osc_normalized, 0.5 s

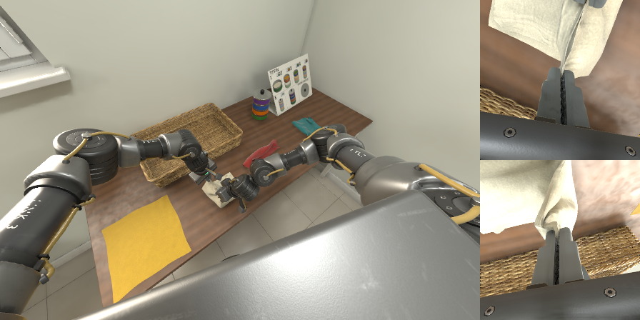R 461 -47 105, 48 38 -79, -46 88 14, 2. L 537 -9 102, 14 -11 -98, -46 87 -17, 2. Base. Camera 120 -24 786, 56 -19 -81, -32 -95 0

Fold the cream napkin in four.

[0.124, -0.284, -0.138, 0.113, 0.026, 0.028, 0.99, 0.107, -0.237, -0.140, -0.069, -0.075, 0.047, 0.94, 0.000, 0.000, 0.000]
